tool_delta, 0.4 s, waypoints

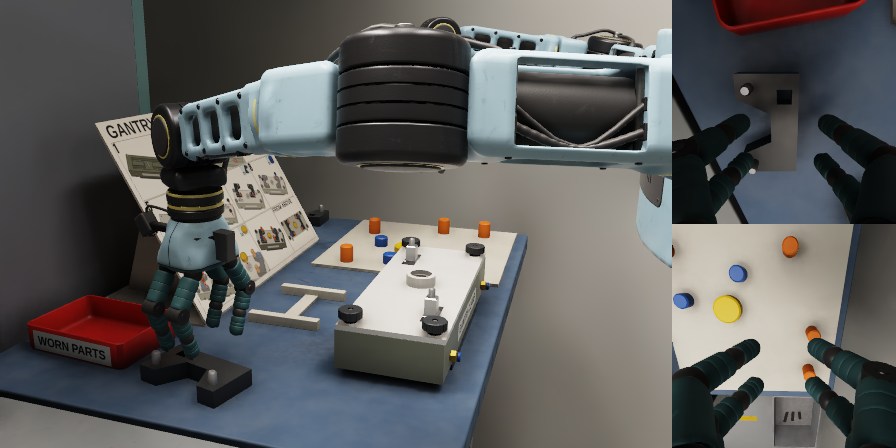R 178 224 1245, 0 100 -1, 31 1 95, 37, tips 18 -27 131, 19 27 131, -19 26 131, -19 -26 131. L -149 320 714, 0 100 0, 56 0 83, 54, tips 19 35 131, 19 -35 131, -19 -35 131, -19 34 131. Base. Camera 370, 0 26 96, 100 0 0

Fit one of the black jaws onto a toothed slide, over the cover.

R500500500500500500499t500500500i500500500m500500500r500500500 L498495540501499499501t500500500i500500500m500500500r500500500 B500500500
